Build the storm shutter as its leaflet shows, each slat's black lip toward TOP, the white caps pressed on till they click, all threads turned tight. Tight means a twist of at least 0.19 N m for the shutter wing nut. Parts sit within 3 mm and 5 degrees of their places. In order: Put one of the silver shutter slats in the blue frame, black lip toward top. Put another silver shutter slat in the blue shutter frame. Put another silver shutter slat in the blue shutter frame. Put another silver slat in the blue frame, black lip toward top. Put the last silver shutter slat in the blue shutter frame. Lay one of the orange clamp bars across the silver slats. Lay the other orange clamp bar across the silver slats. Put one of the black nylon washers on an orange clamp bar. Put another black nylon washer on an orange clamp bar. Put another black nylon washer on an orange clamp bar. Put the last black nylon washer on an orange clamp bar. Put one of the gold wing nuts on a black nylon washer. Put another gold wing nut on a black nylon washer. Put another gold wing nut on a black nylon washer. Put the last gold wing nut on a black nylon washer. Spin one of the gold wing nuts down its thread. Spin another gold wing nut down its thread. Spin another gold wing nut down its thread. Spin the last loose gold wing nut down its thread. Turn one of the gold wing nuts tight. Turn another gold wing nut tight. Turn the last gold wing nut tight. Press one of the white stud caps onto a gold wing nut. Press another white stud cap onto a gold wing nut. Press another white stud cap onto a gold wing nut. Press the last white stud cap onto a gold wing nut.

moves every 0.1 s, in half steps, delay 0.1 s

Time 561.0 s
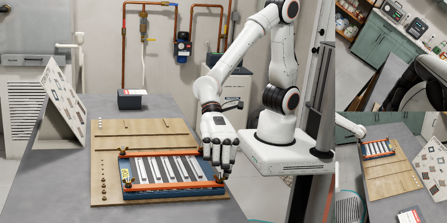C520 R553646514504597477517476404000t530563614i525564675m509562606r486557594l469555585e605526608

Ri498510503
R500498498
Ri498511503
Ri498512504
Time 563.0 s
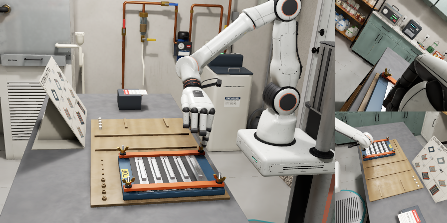C520 R536637560504596474517474405000t530563614i525568677m509562606r486557594l469555585e608524618

R484502546
R490504525
hold
hold
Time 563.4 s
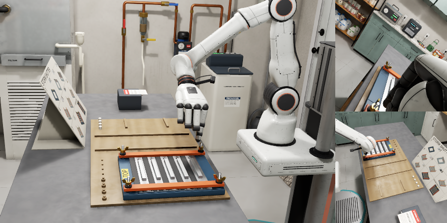C520 R534638567504597475517475405000t530563614i525568677m509562606r486557594l469555585e606525618

hold
hold
R496504501
R490510503
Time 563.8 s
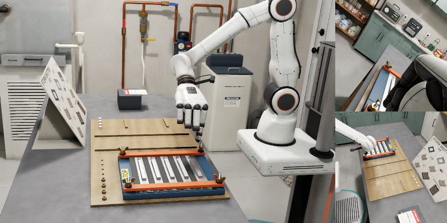C520 R534638567504597476517475405000t530563614i525568677m509562606r486557594l469555585e606525618

R490520503
R494524501
R498522502
R501516504
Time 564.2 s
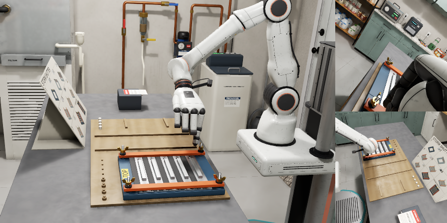C520 R532642567505597476517475405000t530563614i525568677m509562606r486557594l469555585e601526618

R510506516
R521500525
R531500524
R534500515
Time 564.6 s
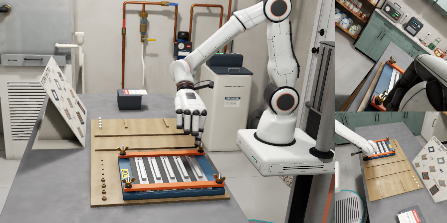C520 R535644571504597475517475405000t530563614i524568677m509562606r486557594l469555585e603525619

R536500501
R534500489
R526500475i500501500
R515498468
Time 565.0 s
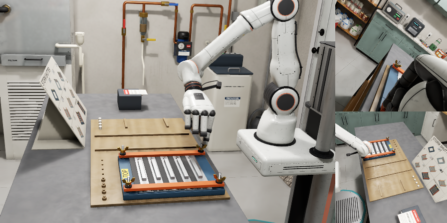C520 R542644570504597476517476405000t530563614i525567676m509562606r486557594l469555585e608524619

R501498466i499503501
R488500468
R475500476
R467498489i499503501
